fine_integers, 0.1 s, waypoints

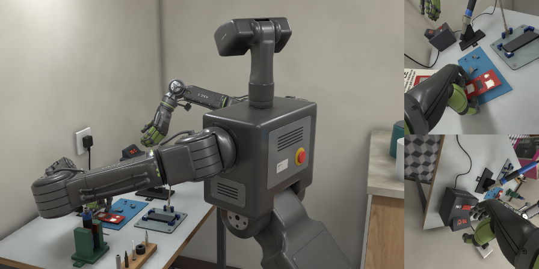R 644 -147 153, 72 41 -56, -69 42 -59, 50, tips 14 14 124, 21 80 126, 4 79 125, -12 80 122, -28 82 109. L 474 196 7, -14 -4 -99, -34 94 0, 25, tips 16 -19 106, 16 -75 107, 6 -44 70, -10 -41 62, -21 -40 56. Base. Camera -571 893 657, 63 -71 -30, -75 -66 -1
64427,-14718,15326,-13192,17230,-1552,4988,1440,1447,12425,2087,7969,12569,424,7901,12540,-1218,8049,12158,-2759,8211,10924,47448,19609,719,5227,-29527,307,2494,1617,-1917,10646,1631,-7470,10733,603,-4353,6959,-974,-4077,6241,-2101,-3981,5628,0,0,0

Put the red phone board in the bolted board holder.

64145,-14701,15326,-13319,17079,-1463,5133,1452,1442,12426,2082,7963,12571,422,7999,12540,-1221,8031,12156,-2759,8215,10922,47448,19609,1119,5332,-29450,343,993,1624,-2062,10627,1627,-7158,10633,601,-4347,6954,-985,-4026,6328,-2057,-3966,5625,-39,29,4
